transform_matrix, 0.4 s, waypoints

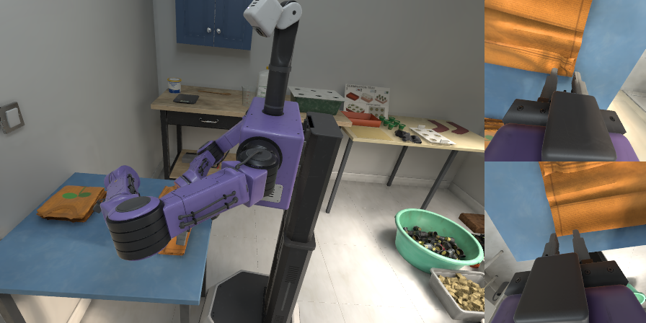R 283 194 862, 13 2 -99, 14 -99 0, 30. L 420 215 859, -13 -2 -99, -14 99 0, 30. Base. Camera 59 788 1507, 8 -87 -49, -99 -14 9
right matrix: 0.981 0.144 0.130 0.283 0.143 -0.990 0.018 0.194 0.132 0.001 -0.991 0.862; gripper: 0.030
left matrix: -0.981 -0.143 -0.127 0.420 -0.142 0.990 -0.016 0.215 0.128 0.002 -0.992 0.859; gripper: 0.030
base: 0.000 0.000 0.000

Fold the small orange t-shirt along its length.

right matrix: 0.988 0.145 0.061 0.288 0.145 -0.989 0.006 0.196 0.062 0.003 -0.998 0.819
left matrix: -0.989 -0.142 -0.050 0.417 -0.142 0.990 -0.009 0.215 0.050 -0.001 -0.999 0.819
